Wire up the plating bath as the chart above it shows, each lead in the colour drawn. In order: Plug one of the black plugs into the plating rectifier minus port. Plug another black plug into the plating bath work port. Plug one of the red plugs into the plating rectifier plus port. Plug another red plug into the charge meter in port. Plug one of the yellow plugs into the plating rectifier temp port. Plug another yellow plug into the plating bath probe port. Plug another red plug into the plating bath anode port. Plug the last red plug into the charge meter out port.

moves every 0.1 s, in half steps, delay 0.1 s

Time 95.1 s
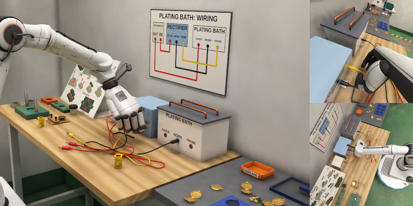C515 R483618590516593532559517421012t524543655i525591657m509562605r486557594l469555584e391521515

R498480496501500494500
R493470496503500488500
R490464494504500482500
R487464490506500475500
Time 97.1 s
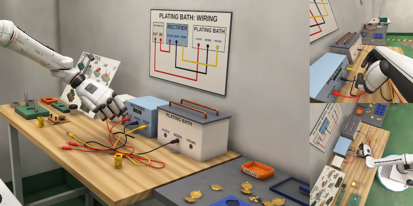C515 R464602592550577540563500422012t524543655i525591657m509562605r486557594l469555584e364515506

B484558500
B483560500
B483560500
B484557499
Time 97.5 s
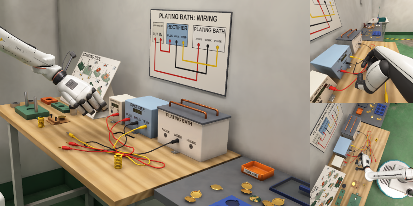C515 R442602608550577540563500422012t524543655i525591657m509562605r486557594l469555584e342515522

B486550499
B488543500
B491533500
B494521500
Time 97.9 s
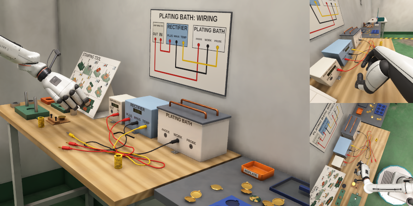C515 R426602620550577540562500422012t524543655i525591657m509562605r486557594l469555584e326515534

B498509500
hold
hold
hold
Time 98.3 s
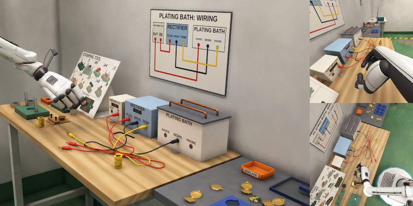C515 R425602621550577540562500422012t524543655i525591657m509562605r486557594l469555584e324515535

hold
hold
hold
R500492496500498500500
R501486494499496502500
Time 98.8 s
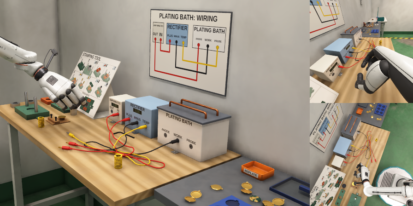C515 R424602621550577540563500422012t524543655i525591657m509562605r486557594l469555584e324515535

R500480488495492504500
R502478482492486505500
R502480473490480508500
R504486467485476512500
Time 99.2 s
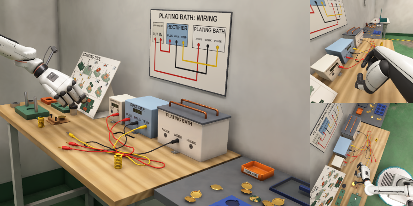C515 R424598618544580540569499427012t524543655i525591657m509562605r486557594l469555584e321515529

R503494464483476513500
R502504466481476512500
R504510467482474510500
R505512465482474510500
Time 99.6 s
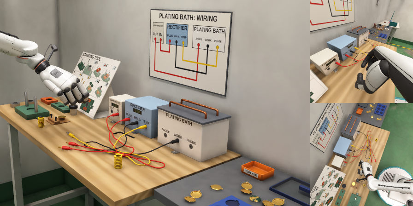C515 R424598611529589536581497442012t524543655i525591657m509562605r486557594l469555584e317515523

R503516464483472508500
R503518464484472507500
R503522464488470504500
R503524464492468505500
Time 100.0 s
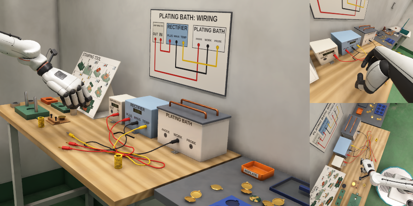C515 R424603603516594529592496462012t524543655i525591657m509562605r486557594l469555584e313515520

R503526464498468503500
R503526464503470499500
R502526466506472499500
R502524473507474500500
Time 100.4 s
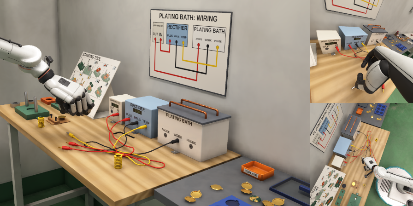C515 R425609596507595531599498485012t524543655i525591657m509562605r486557594l469555584e308516518

R502520478509478501500
R503516480507482500500
R502516482506484501500
R502516485506486501500
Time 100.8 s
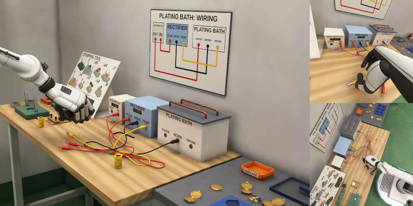C515 R425613592501593536600498502012t524543655i525591657m509562605r486557594l469555584e307516520

R501516487506486501500
R501516487506486501500
R503520488506486501500
R502524485504484500500
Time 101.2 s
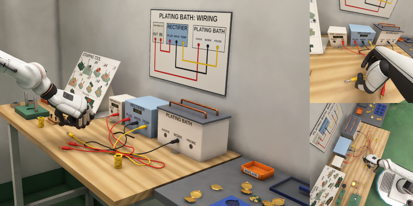C515 R425617589495592540599500512012t524543655i525591657m509562605r486557594l469555584e309515523

R503522488503486502500
R502514492502492501500
R499506497
R498502499
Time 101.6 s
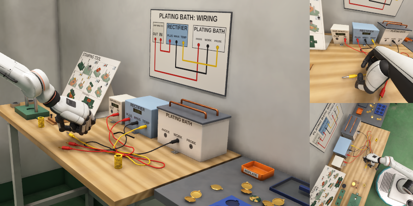C515 R425621587491591541598500521012t524543655i525591657m509562605r486557594l469555584e313515524

hold
hold
R495502504
R490506508
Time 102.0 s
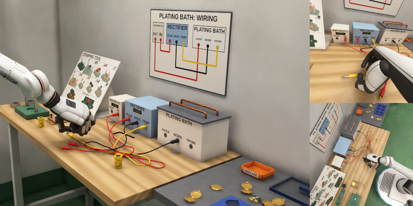C515 R425622587491591541598500520012t524543655i525591657m509562605r486557594l469555584e313515524

R483512516500502500500
R479516522500504500500
R480520521500504500500
R484522514
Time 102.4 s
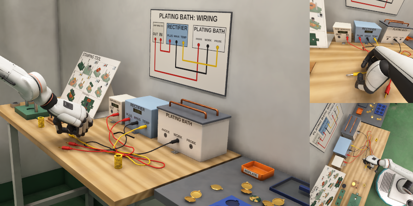C515 R421625591492591541598500518012t524543655i525591657m509562605r486557594l469555584e312515524

R490522508
R494520506t500502500i500497500
R498514503t500505500i500495500
R499510502
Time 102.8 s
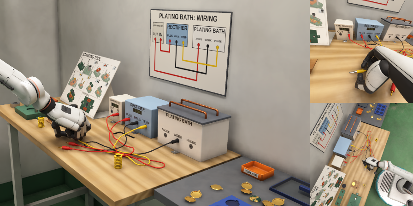C515 R420629593492591541598500518009t524545655i525589657m509562605r486557594l469555584e314515524

Ri501495500
R498502499500502500500t500502500i501495500
Ri500495500
Rt499502500i500495500
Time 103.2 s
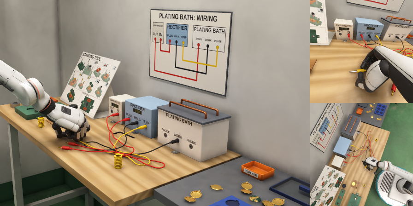C515 R420630593493591541598500517003t525548654i526583656m509562605r486557594l469555584e314515524

R498500499t499503500i500495500
Rt499504500i500500501
Rt500503498i500496498m500500499r500500499
Rt502512494i503488493m500500496r500500496l501501497
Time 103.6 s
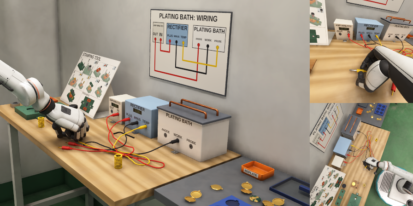C515 R420630593493591541598500517000t524551654i526581657m509562605r486557594l469555584e314515524

Rt503519489i504479487m500500495l501501496
Rt502516492i503484491m500500495r500500496
R500498500t501514494i501488494m500500496r500500496l501501496
Rt500510496i500491496m500500496r500500496
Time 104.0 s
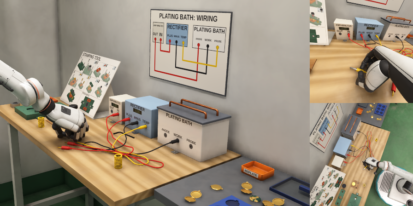C515 R420630593493591541598500517000t525552654i526578655m509562599r486557589l470556580e314515524

Rm500500496r500501496l501501497
R500498500m500500496r500501496l500501497
R501492498m500500496r500501496l500501497
R505482496500502500500m500500496r500501496l500501497
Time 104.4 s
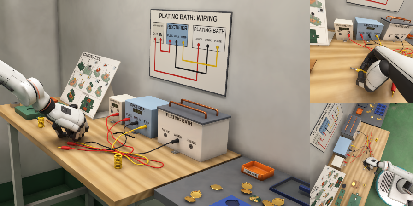C515 R420629593493591541598500517000t525552654i526578656m509562594r486558584l470558576e314515524

R516468489500506500500t501510495m500501496r500501497l500501497
R530456481500512500500
R548452471500518500500t501513494i502489494m500502498r499502498
R561454462499522502500t502515493i503487493
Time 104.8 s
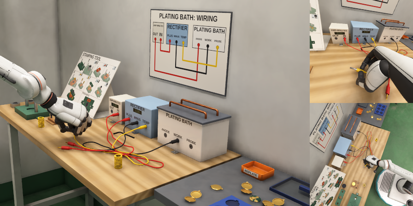C515 R426621589496591542600500509000t525552654i526578656m509563589r486559580l469559573e311515523

R575460454497526501500t502517491i503484491r499502499
R580470450497526501500t503519490i504482490
R585476449498526499500t502522488i502480488
R586482447498528499500t503523487i503479487r500501499
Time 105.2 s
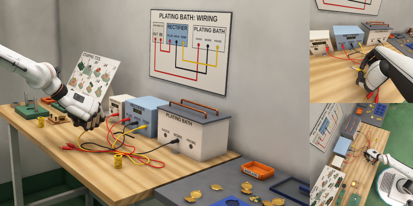C515 R444613579503591542599501490000t525552654i526578656m509564589r486560580l469559573e317515526

R587486446497528498500
R586488447496526500500
R585490449497526501500
R586494447497528498500
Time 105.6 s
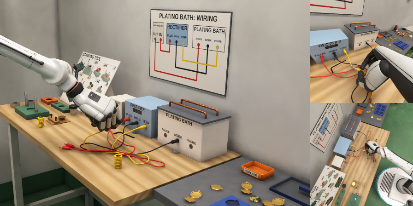C515 R463610567510591539595502470000t525552654i526578656m509564589r486561579l469559572e329515528

R587496446497528498500
R586496447497528498500
R588498448497528498500
R588500448497528498500
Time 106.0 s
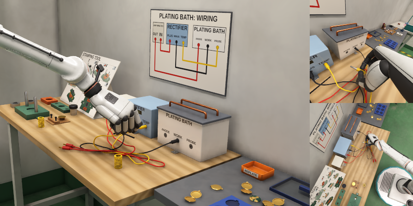C515 R482610556518592535587502451000t525552654i526578656m509564589r486561579l469559572e344518530

R588502448498528499500
R587506450498528499500
R586510452497528498500
R587514455497528498500
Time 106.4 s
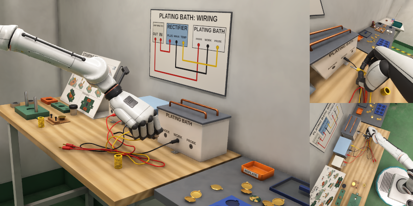C515 R502611544524592530576502434000t525552654i526578656m509564589r486561579l469559572e360525531

R579520459497526498500
R571526464497524498500
R557528476498518499500
R541528487498512499500
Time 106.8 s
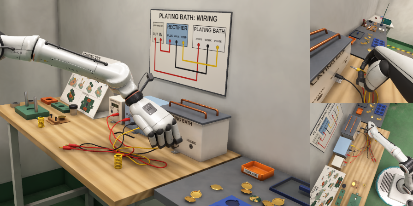C515 R518616536528593525563501423000t525552654i526578656m509564589r486561579l469559572e375534532

R522522495498508499500
R510512499
R502504501t502521488i504481488
R499500502499500497500t502517491i503484491m500500498r500501498l500501499
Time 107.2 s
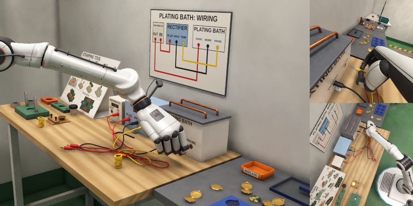C515 R522620536529593523561501420000t525552654i526578656m509564589r486561579l469559572e379538533

R497498501t501512493i502488493m500501497l500501498
Rt501509495i501491495m500501498
Rm500500501
Rt501510495r499500501l501500501
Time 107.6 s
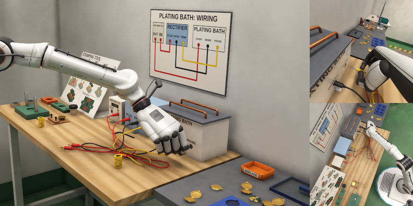C515 R522620536530593523561500420000t526552654i527578656m509565587r486562578l468560571e379538533

hold
R497498501
hold
R497496501
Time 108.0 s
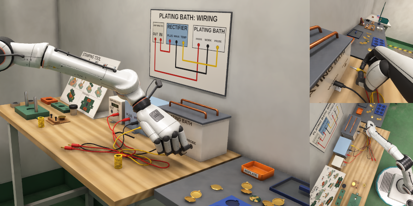C515 R522620536530593523561500420000t526552654i527578656m509565588r485561579l469560572e379538533

hold
hold
R502498504497502505500
R506496506492502509500
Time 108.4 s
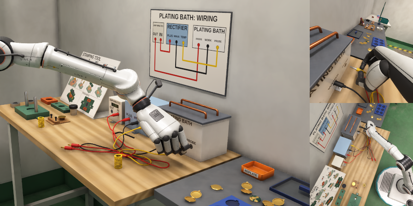C515 R522620536529593522560500420000t526552654i527578656m509565588r485561579l469560572e380538533

R510496506491502511500t501511494i501490494m500500501l500499501
R509496505491502511500t501514493i501488493
R506498506t502516492i502486492
R505498508t502519490i503484490l501500500
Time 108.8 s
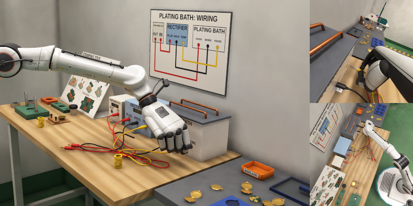C515 R524620537522596516559500419000t526552654i526578656m509565589r485561579l468559572e385544536

R504498505500498500500t503521489i504482489
R504496505t502517491i501485491m500500499l501500499
R506498506500500500500t502512493i498489493m500500498r500501498l500501498
R507498507t502509495i499491495l500501499
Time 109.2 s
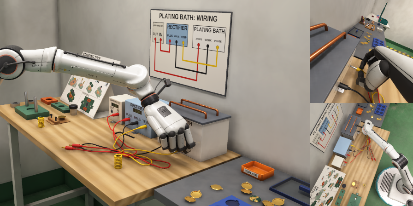C515 R525620538522596516559500420000t526552654i531578656m509565588r485561579l468560571e386545536

R507498507m501500500r500501500l501500500
R509496508t503513494i500489494m500500501r500500501
R510498511t503515492i502487492l501499501
R510498511t504518491i503484490
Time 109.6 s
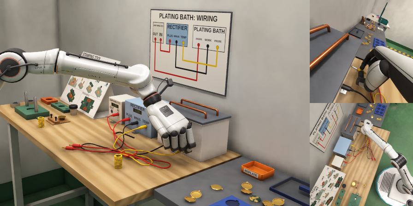C515 R527620540522596516559500419000t525552654i527578657m509565588r486562579l468560571e388548537

Rt504520490i503482489
Rt505522488i504480487
Rt505523488i505479486
hold
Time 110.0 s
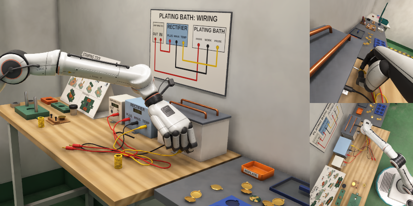C515 R528620540522596516559500419000t524552653i526579657m509565588r486562579l468559572e388549537

hold
hold
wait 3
R497498501
R494496499
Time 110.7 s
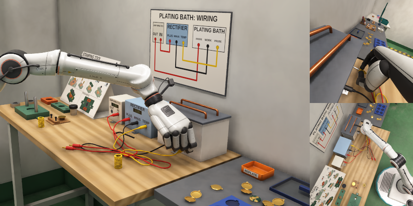C515 R528620540522596516559500419000t525552654i526579657m509565588r486562579l468559572e388548537

R488496493500500500500
R482496487501500498500t504521489i504480487
R480498483504500493500t504518490i504482488
R481498486509498489500t502514493i503486492m500500499r500501499l500501499
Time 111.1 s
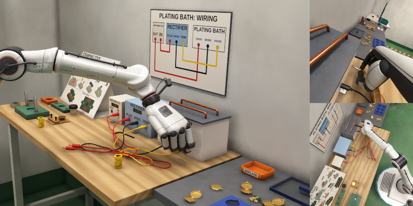C515 R525620538524595518559500420000t526553654i527578657m509565588r486562579l468559572e385544536

R485498491508498491500t501510495i501490494
R489498495505498491500t501513494i502488493r500500499l501500500
R494498499503500495500t502516492i503485491m500500501r500499500
Rt501512494i502489494
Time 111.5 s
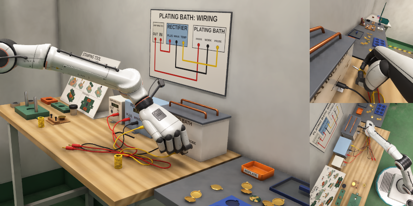C515 R523620537530593523560500420000t527552654i526578656m509565587r486562578l468560571e380539534

R498498499t501509495i501491495
hold
hold
hold
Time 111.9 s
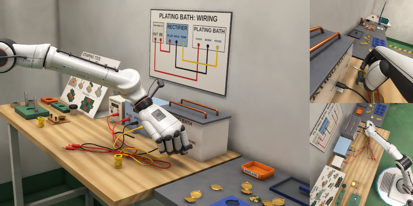C515 R523620537530593523560500420000t526552654i526578656m509565588r486561578l468560571e380539534

R501500494501498498500
R507506488
R513514482502498497500
R518518478504496493500
R514520481t501511494i502490494r499500501l501500501
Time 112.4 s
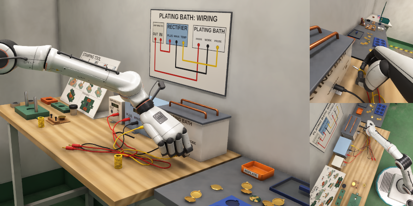C515 R526622534531592524562500421000t527552654i526578656m509565588r486561578l468560571e382541532

R508522486502498497500
R503520495502500497500t501510495i502491495
R499518497
R500512500t500510495
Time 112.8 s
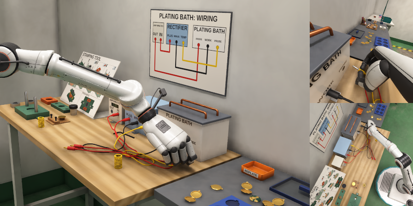C515 R528627532533591526562500422000t527552654i526578656m509565588r485561580l469560572e384542531

R497510501t500508497i501493497
R497504501t500503499i500498499
Rt500499500i500501500l500500501
Rt500498500l500500501
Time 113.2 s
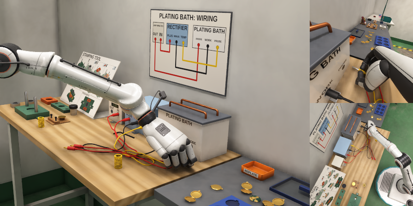C515 R528629532533591526562500422000t527551655i526578656m509565588r485561580l469560572e384543531

Rt500498500i500502500l501500500
Rt500497500i500503500l501500500
Rt499495500i499507500m500499503r500499502l501499501
Rt498494500m500498509r500500505l500499502
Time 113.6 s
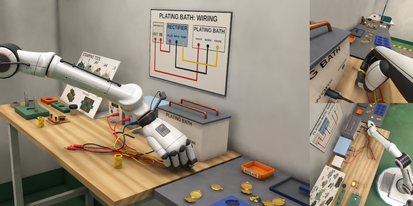C515 R528629532533591526562500422003t527548654i526581656m509565588r485561580l468560573e384543531

Rt498496500m500497510r500499506l501498504
Rt498499500m500498510r500499504l501497508
Rm500500507r501496506l501499505
Rm500500503r501497505l501500502
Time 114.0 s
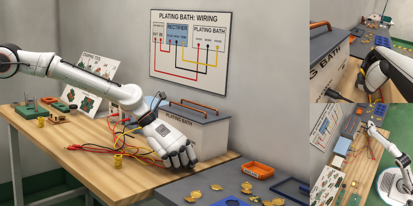C515 R528629532533591526562500422009t525544654i525587656m509561600r485560586l469556579e384543531

Rm500500503r500498505l501500502
Rt499501501m500500503r500500503
Rr500500503l500500502
Rl500500502
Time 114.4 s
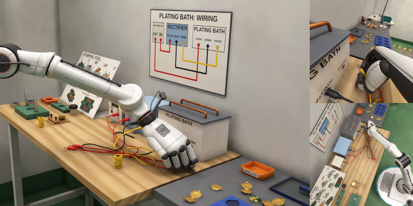C515 R528629532533591526562500422008t524545655i525587656m509561605r486557592l469556582e384543531

hold
Rt499500500i499501500l501500502
R496498500500506500500l501499501
R493496500500516500500l501499501
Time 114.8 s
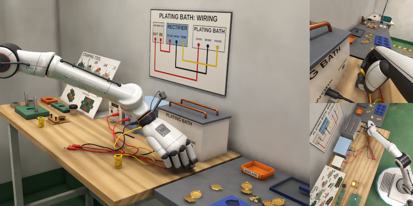C515 R528629532533591526562500421008t524545655i525587656m509561605r486557594l470556584e384543531

R492496502500526500500t500499500
R491496504500532500500
R489496503500536500500t501501500
R489494503498536499500
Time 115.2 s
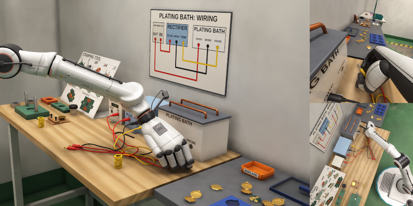C515 R527629532538590520545501411009t524545655i525588656m509562605r486557594l470555585e385544535

R490498501497532501500
R492500502499530502500t500503500i500498500
R494504501499518502500t500505500i501495500
R497506501
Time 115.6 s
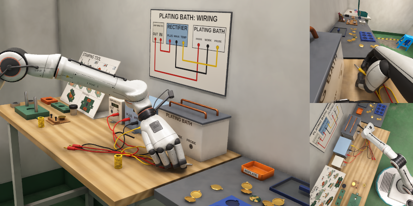C515 R525629531541591510523500403006t524547655i525587656m509561605r486557594l470555585e388548539

R498506499i501495500
R498504499500500500500t499502500i500495500
Rt500501499i500497499
Rt501510495i502489494m500500496r500501497l500501497
